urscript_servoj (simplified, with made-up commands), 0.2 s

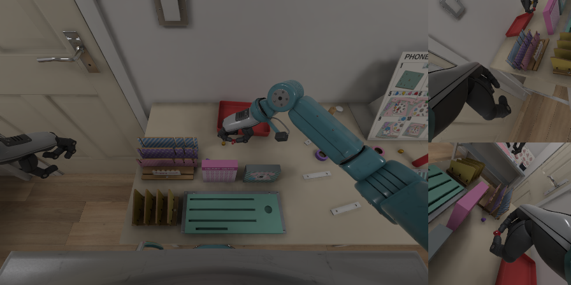R joints 43 23 -45 90 66 -73 -42, 461 -62 873, 0 1 -100, 13 99 1, 3, tips 18 33 106, 18 58 108, 7 45 63. L joints 47 102 -71 127 81 -25 -2, 345 383 947, 0 1 -100, -86 50 0, 12, tips 17 -27 106, 18 -66 108, 6 -43 74. Torso joints 345. Base. Head 0 57. Camera 125 0 1387, 54 0 -84, 0 -100 0
right: servoj([0.7514, 0.4023, -0.7922, 1.5736, 1.1514, -1.2804, -0.7260])
right: rq_move(247)
right: set_thumb([0.018, 0.033, 0.106])
right: set_index([0.018, 0.058, 0.108])
right: set_middle([0.007, 0.045, 0.063])
left: servoj([0.8221, 1.7885, -1.2397, 2.2186, 1.4090, -0.4287, -0.0369])
left: rq_move(222)
left: set_thumb([0.017, -0.027, 0.106])
left: set_index([0.018, -0.066, 0.108])
left: set_middle([0.006, -0.043, 0.074])
set_torso([0.345])
set_base([0.000, 0.000, 0.0000])
set_head([-0.0003, 0.9989])

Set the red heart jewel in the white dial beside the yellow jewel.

right: servoj([0.7538, 0.4238, -0.7763, 1.6423, 1.1336, -1.3025, -0.6339])
right: rq_move(255)
right: set_thumb([0.018, 0.037, 0.104])
right: set_index([0.019, 0.053, 0.106])
right: set_middle([0.007, 0.044, 0.063])
left: servoj([0.8222, 1.7881, -1.2393, 2.2185, 1.4077, -0.4300, -0.0356])
